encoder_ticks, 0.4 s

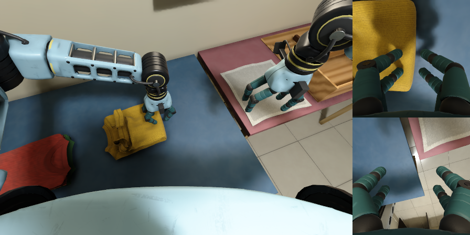R joints 89 73 -77 132 -82 99 -33, 357 -246 951, 0 0 -100, 4 -100 0, 81, tips 19 -48 131, 19 48 131, -19 48 131, -19 -48 131. L joints 94 26 -110 108 -92 74 11, 396 61 804, -2 4 -100, 33 -94 -5, 28, tips 19 22 131, 19 -22 131, -19 -22 131, -19 22 131. Torso joints 628. Base. Head 0 62. Camera 118 -1 1309, 47 0 -88, 0 -100 0
3061,2876,1170,3547,1111,3172,1678,81,19,-48,131,19,48,131,-19,48,131,-19,-48,131,3116,2345,793,3276,1002,2887,2174,28,19,22,131,19,-22,131,-19,-22,131,-19,22,131,628,0,0,2048,2046,2750

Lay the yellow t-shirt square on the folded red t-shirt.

3061,2876,1170,3547,1111,3172,1678,81,19,-49,131,19,49,131,-19,49,131,-19,-49,131,3085,2314,772,3238,982,2880,2175,28,19,22,131,19,-22,131,-19,-22,131,-19,22,131,628,0,0,2048,2046,2750
